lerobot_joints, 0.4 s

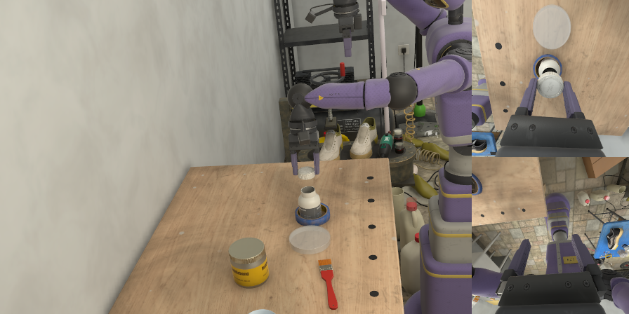R joints 143 2 -107 67 -40 98 -118, 325 41 1214, 0 0 -100, 0 -100 0, 68. L joints 103 52 -99 58 81 -92 95, 432 387 1022, 0 26 -97, 100 0 0, 41. Torso joints 388. Camera 270 1564 1658, 24 -87 -44, -97 -20 -15
{"right_j1.pos": 142.8, "right_j2.pos": 1.7, "right_j3.pos": -106.6, "right_j4.pos": 67.3, "right_j5.pos": -40.3, "right_j6.pos": 97.7, "right_j7.pos": -118.3, "right_grip.pos": 100, "left_j1.pos": 103.0, "left_j2.pos": 52.0, "left_j3.pos": -99.3, "left_j4.pos": 58.2, "left_j5.pos": 80.8, "left_j6.pos": -92.1, "left_j7.pos": 95.5, "left_grip.pos": 60, "t1.pos": 387.5}

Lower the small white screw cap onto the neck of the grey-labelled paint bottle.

{"right_j1.pos": 142.7, "right_j2.pos": 1.6, "right_j3.pos": -106.6, "right_j4.pos": 67.2, "right_j5.pos": -40.3, "right_j6.pos": 97.7, "right_j7.pos": -118.3, "right_grip.pos": 100, "left_j1.pos": 100.3, "left_j2.pos": 51.7, "left_j3.pos": -99.1, "left_j4.pos": 57.2, "left_j5.pos": 80.6, "left_j6.pos": -89.6, "left_j7.pos": 95.5, "left_grip.pos": 46, "t1.pos": 387.5}
